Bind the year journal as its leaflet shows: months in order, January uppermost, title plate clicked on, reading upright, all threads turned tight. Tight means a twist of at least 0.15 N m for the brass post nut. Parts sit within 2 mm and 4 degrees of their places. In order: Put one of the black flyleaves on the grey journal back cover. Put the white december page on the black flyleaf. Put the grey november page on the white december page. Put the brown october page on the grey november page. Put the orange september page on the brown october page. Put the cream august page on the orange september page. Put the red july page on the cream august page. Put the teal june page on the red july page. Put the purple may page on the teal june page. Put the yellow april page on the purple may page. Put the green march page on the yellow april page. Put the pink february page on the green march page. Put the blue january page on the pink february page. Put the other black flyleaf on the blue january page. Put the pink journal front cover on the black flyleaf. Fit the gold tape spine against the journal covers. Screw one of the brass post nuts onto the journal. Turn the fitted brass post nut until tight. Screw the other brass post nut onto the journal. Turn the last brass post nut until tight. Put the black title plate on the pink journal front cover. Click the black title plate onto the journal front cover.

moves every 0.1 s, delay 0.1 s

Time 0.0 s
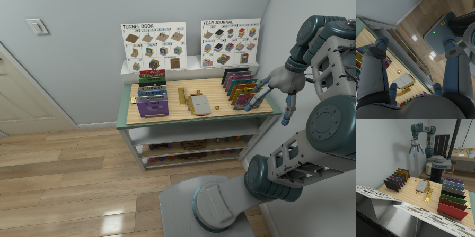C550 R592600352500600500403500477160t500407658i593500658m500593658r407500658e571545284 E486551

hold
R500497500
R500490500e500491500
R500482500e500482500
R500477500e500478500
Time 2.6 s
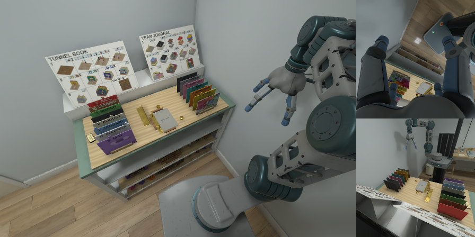C550 R592600352500600500403500477160t500407658i593500658m500593658r407500658e572545284 E486551

B506500467
R499499500 B503500480
B503500495
R499499500 B510500512
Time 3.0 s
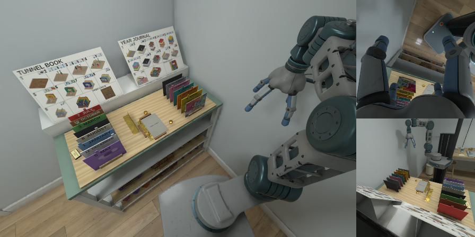C550 R592600352500600500403500477160t500407658i593500658m500593658r407500658e571545284 E486551

B524500530
R498501504 B537501546
B547502559
B554503565
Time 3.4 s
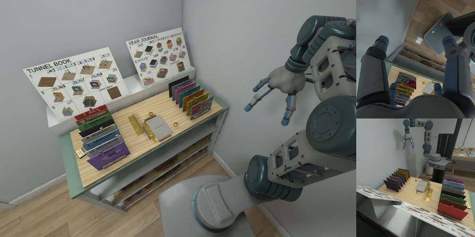C550 R591600353500600500403500477160t500407658i593500658m500593658r407500658e569545288 E486551

B556503565
R499500501 B552503562
B545503554
B534502540
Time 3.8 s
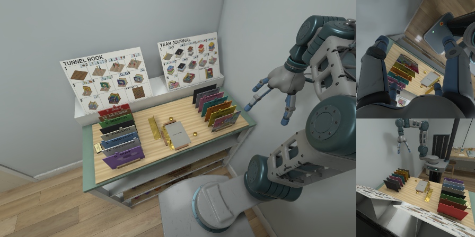C550 R591600353500600500403500477160t500407658i593500658m500593658r407500658e570545287 E486551

B521501521
R502499497
hold
R501500498
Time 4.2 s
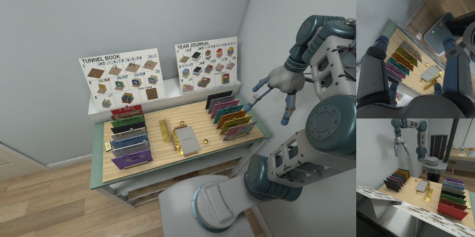C550 R592600352500600500403500477160t500407658i593500658m500593658r407500658e571545284 E486551

hold
hold
hold
hold
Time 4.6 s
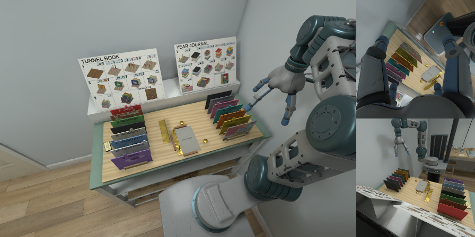C550 R592600352500600500403500477160t500407658i593500658m500593658r407500658e571545284 E486551

hold
E502504
E509515
E515527
